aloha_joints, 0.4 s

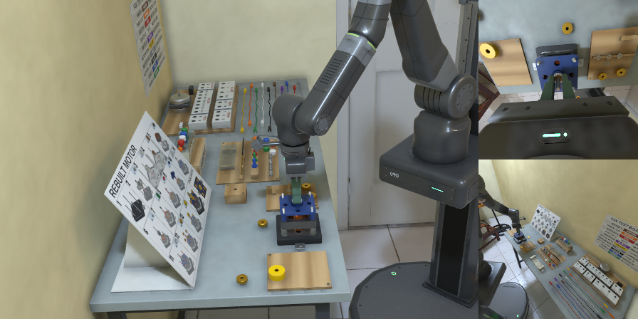R joints 9 40 93 0 46 38, 513 -135 106, 0 0 -100, -72 -69 0, 14. Torso joints 493. Base. Camera 1355 616 826, -58 -66 -47, -71 70 -9
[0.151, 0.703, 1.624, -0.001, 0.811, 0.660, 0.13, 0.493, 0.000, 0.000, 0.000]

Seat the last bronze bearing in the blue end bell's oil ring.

[0.151, 0.703, 1.620, 0.000, 0.819, 0.659, 0.26, 0.492, 0.000, 0.000, 0.000]
